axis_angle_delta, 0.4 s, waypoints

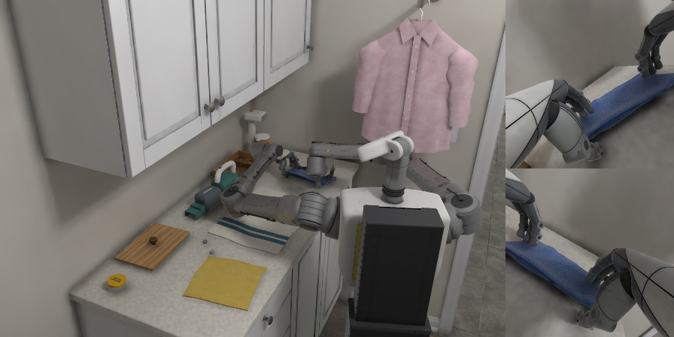R 689 192 26, 36 -3 -93, 85 -40 34, 52, tips 13 18 133, 25 86 136, 6 86 135, -11 86 131. L 770 334 27, 21 -29 -93, -77 54 -34, 53, tips 13 -17 133, 25 -86 135, 6 -86 135, -11 -86 131. Base. Camera -1260 275 1061, 89 11 -45, 11 -99 -1

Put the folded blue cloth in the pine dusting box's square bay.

right position: -0.2 0.1 1.3; rotation: -0.84 0.01 0.54 0.1; gripper: 5.9; thumb: -0.1 -0.7 0.1; index: 0.0 0.0 0.1; middle: 0.0 0.0 0.0; ring: 0.0 -0.1 0.0
left position: -0.1 0.2 1.4; rotation: 0.04 0.90 -0.44 0.2; gripper: 5.6; thumb: -0.1 0.4 0.0; index: 0.0 0.0 0.0; middle: 0.0 -0.1 0.0; ring: 0.0 0.1 0.1
base: 0.0 0.0 0.0
